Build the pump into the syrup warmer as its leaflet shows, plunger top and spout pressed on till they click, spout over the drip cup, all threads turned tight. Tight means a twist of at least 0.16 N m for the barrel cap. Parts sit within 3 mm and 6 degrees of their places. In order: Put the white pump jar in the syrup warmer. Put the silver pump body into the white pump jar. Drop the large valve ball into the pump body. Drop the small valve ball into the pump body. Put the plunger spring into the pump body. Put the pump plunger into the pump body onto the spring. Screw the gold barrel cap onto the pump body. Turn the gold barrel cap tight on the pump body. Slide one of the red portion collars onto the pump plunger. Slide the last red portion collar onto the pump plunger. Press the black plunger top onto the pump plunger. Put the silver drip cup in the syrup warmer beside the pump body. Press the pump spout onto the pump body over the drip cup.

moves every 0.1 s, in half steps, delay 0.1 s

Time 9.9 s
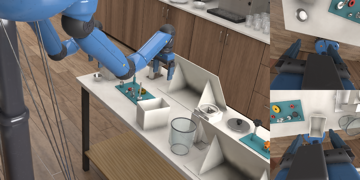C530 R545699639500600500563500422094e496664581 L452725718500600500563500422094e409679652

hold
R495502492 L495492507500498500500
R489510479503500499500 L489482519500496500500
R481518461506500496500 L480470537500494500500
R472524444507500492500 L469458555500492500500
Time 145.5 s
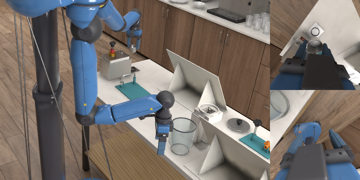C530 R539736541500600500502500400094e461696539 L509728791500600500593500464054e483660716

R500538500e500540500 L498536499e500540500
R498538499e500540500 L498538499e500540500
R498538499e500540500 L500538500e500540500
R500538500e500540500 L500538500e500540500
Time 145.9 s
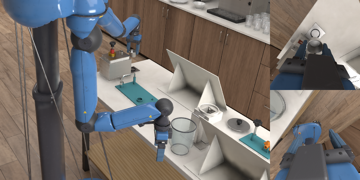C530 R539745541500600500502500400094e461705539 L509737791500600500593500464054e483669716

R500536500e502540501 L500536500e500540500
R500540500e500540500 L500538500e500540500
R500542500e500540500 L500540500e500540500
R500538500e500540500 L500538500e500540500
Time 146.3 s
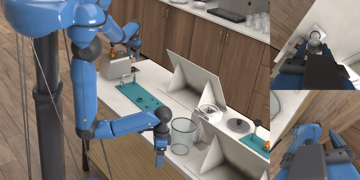C530 R539755541500600500502500400094e461716539 L509747791500600500593500464054e483680716

R500532500e502540501 L500532500e500540500
R500524500e504538500 L500524500e499540497
R500512500e502522501 L500512500e501524498
hold
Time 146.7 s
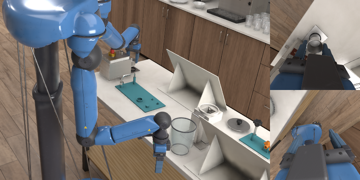C530 R539760541500600500502500400094e462723539 L509752791500600500593500464054e483687716

hold
L499500497
hold
hold
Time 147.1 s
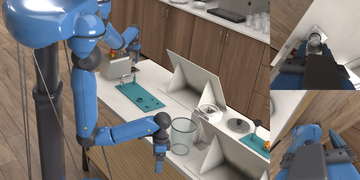C530 R539760541500600500502500400094e462724539 L509752791500600500593500464054e483688716

L500510500
L501522498
L501528498
L501530498
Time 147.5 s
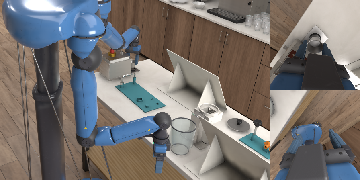C530 R539760541500600500502500400094e462724539 L509755791500600500593500464054e483687716

L500526500
L500520500500500500513
L498512499
hold
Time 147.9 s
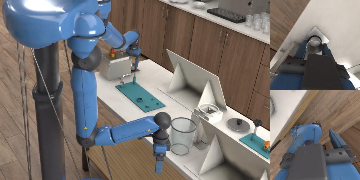C530 R539760541500600500502500400094e462724539 L509761791500600500593500464054e483686717

hold
hold
hold
R500498500 L500498500
R501490498e500490500 L500490500e501492498
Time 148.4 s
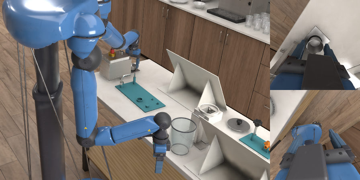C530 R539760541500600500502500400094e462724539 L509761790500600500593500464067e483686717

R501476498e500474500 L500476500e501476498
R500464500e500462500 L500462500e501464498
R498454499e500460500 L500452500e499464497
R498452499e502462501 L500452500e499466497
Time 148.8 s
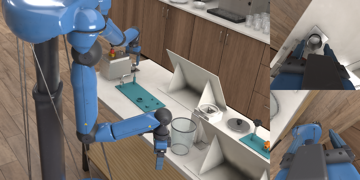C530 R539752541500600500502500400094e462717539 L509753791500600500593500464067e483679716

R500458500e502462501 L501458498e499466497
R500462500e500462500 L500462500e499464497
R500462500e500462500 L500464500e500462500
R500462500e500462500 L500462500e500462500
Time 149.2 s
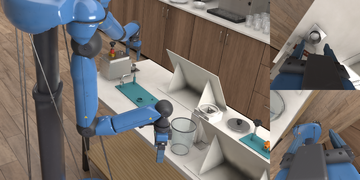C530 R539744541500600500502500400094e462711539 L509745790500600500593500464067e483673716

R500464500e500462500 L500462500e500462500
R500464500e500462500 L500462500e500464500
R500464500e500462500 L500464500e500464500
R500464500e500462500 L500464500e498464499
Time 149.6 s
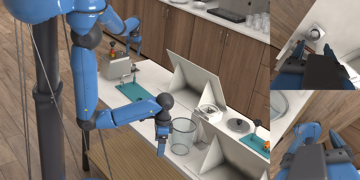C530 R539735541500600500502500400094e462700539 L509736790500600500593500464067e483663716

R500468500e498462499 L498468499e500462500
R500480500e496466500 L498480499e499462502
hold
hold
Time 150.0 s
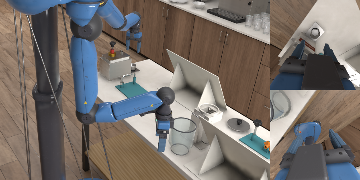C530 R539730541500600500502500400094e462694539 L509731790500600500593500464067e483656717

hold
hold
hold
L502486490500500500474
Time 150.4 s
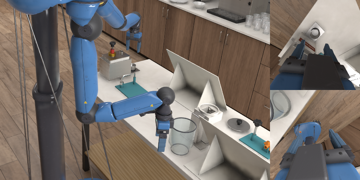C530 R539730541500600500502500400094e462694539 L509731790500600500593500464067e483656717

L503476475500502500500
L505480453500512500500
L507486430500522500500
L506494410500526500500
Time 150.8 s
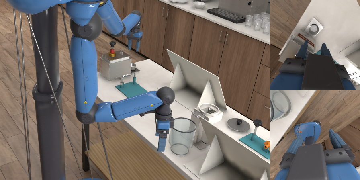C530 R539730541500600500502500400094e462694539 L510727783500600500591500458041e482664710

L501502400500526500500
L494510397500526500500
L486514396497528501500
L476518399497528501500
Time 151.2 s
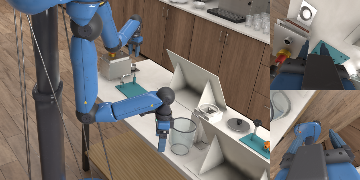C530 R539730541500600500502500400094e462694539 L509728761500600501581500441041e478680691

L471522401500526500500
L465526406500526500500
L462528409497526501500
L459530416497524501500
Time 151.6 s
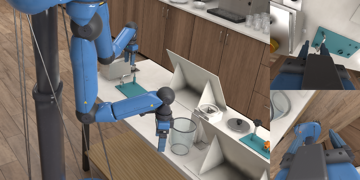C530 R539730541500600500502500400094e462694539 L502733740500600501567501426041e470690671

L460528425500522500500
L466522442500518500500
L475516463497512501500
L487508482
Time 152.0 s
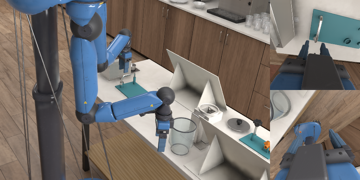C530 R539730541500600500502500400094e462694539 L494739724500600500554500416041e462694652

L498502495500500500500
hold
hold
hold
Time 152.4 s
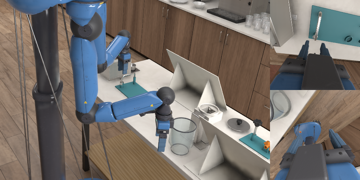C530 R539730541500600500502500400094e462694539 L493739724500600500554500416041e461694651

hold
L500518500
L500538500
L500552500
L500558500
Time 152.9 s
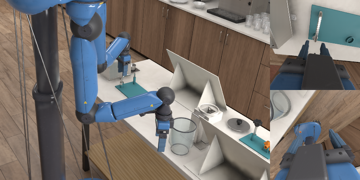C530 R539730541500600500502500400094e462694539 L493745724500600500554500416041e461694651

L498558499
L498552499
L500540500
L500528500
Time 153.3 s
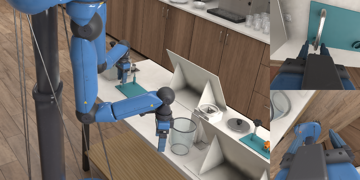C530 R539730541500600500502500400094e462694539 L493756724500600500554500416041e461694651

L500514500
L500504500
hold
L500500500500500500460
hold
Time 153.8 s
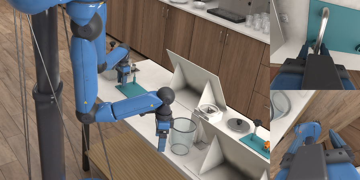C530 R539730541500600500502500400094e462694539 L493760724500600500554500416041e461694651

L500498500
hold
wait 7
L502498501
hold
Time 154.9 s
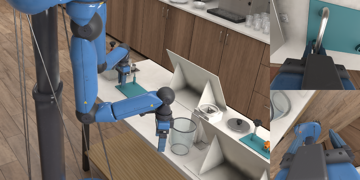C530 R539730541500600500502500400094e462694539 L493760724500600500554500416023e461694651

hold
L500480500
L499458502
L498436510
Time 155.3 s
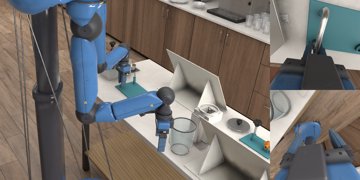C530 R539730541500600500502500400094e462694539 L494758724500600500554500416023e461694651

L498418523
L497416542
L496422562498498499500
L495428577498496499500
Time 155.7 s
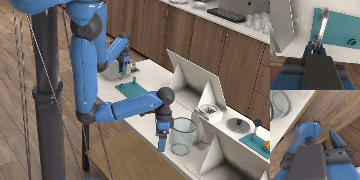C530 R539730541500600500502500400094e462694539 L493742729500600501554500416023e463693655

L494434583499496502500
L493438587
L493442587500498500500
L494446590
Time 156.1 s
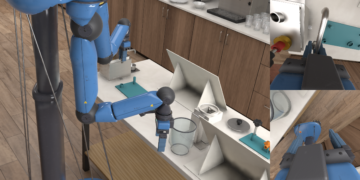C530 R539730541500600500502500400094e462694539 L492727747500600500556500417023e468689674

L493450592502498501500
L493460592502496501500
L494474585
L496498561
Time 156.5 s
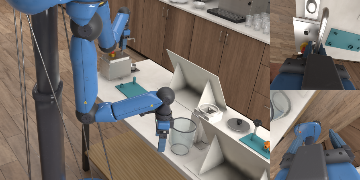C530 R539730541500600500502500400094e462694539 L491716768500600500558500418023e471680694

L499518532
L498516510
hold
hold
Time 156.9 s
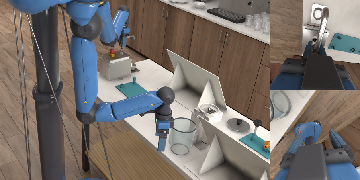C530 R539730541500600500502500400094e462694539 L490718777500600500558500419023e472675700

hold
L500512500500498500500
L500522500
L500522500501498498500
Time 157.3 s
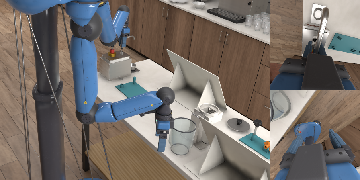C530 R539730541500600500502500400094e462694539 L490720777500600500559500419023e472676700

L500520500
L499518497
L499516497
L500516500
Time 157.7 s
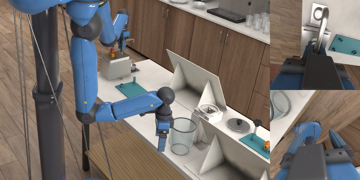C530 R539730541500600500502500400094e462694539 L490724776501600500559500420023e471676699

L500518500
L500518500
L500522500
L500524500
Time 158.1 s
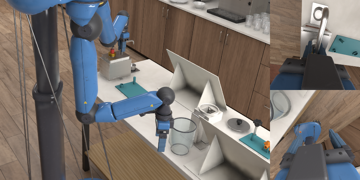C530 R539730540500600500502500400094e462694539 L490726777501600501559500420023e471676699

hold
hold
R500498504 L498510499
L498502499497500501513
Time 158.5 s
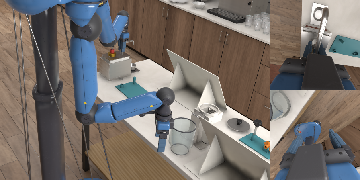C530 R539730540500600500502500400094e462694539 L490726777501600501559500420023e471676699

L498500499
hold
hold
L500498500
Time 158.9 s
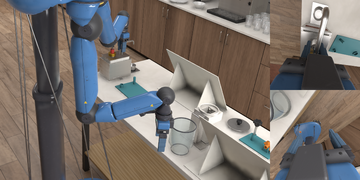C530 R539730541500600500502500400094e462694539 L490727776500600500559500420036e471676699

hold
L500498500
L500484500
L500466500
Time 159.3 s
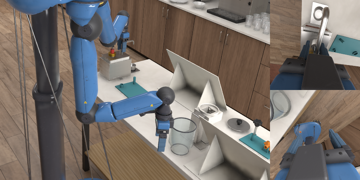C530 R539730541500600500502500400094e462694539 L490726777500600500559500420036e471676699

L501444498
L501428498
L506426496505500498500
L515434489512500496500
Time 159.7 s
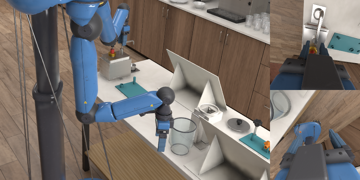C530 R539730541500600500502500400094e462694539 L490712776501600501559500420036e472675701

L537452471514500490500
L558468453516500485540
L571476443516500485540
L572476439513500488540
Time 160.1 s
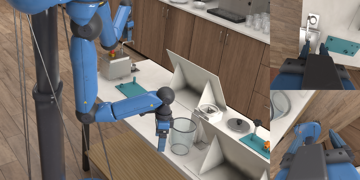C530 R539730541500600500502500400094e462694539 L500703769509599513560505420036e473679694

L566478444511500493540
L558482449511500498540
L544486463509500499540
L528490476506500500530
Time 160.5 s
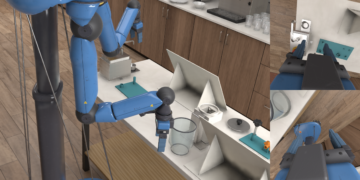C530 R539730541500600500502500400094e462694539 L515697756513596523560511421077e477685683

L513496488
hold
hold
hold
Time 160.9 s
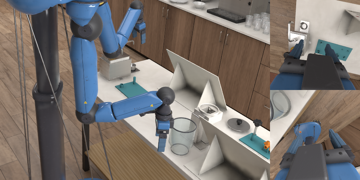C530 R539730541500600500502500400094e462694539 L516697754513596525560512421076e478685681

hold
hold
hold
hold
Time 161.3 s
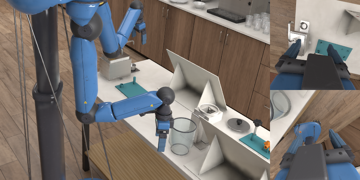C530 R539730541500600500502500400094e462694539 L516697754513596525560512421094e478685681

hold
hold
hold
hold
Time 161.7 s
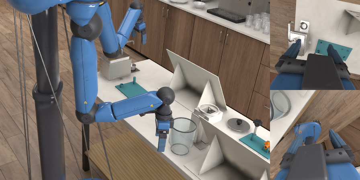C530 R539730541500600500502500400094e462694539 L516697755513596525560512421094e478685681

hold
hold
hold
hold
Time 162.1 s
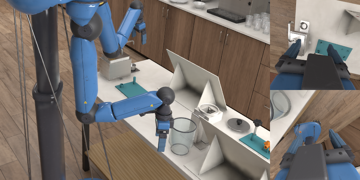C530 R539730541500600500502500400094e462694539 L516697755513596525560512421094e478685681

done
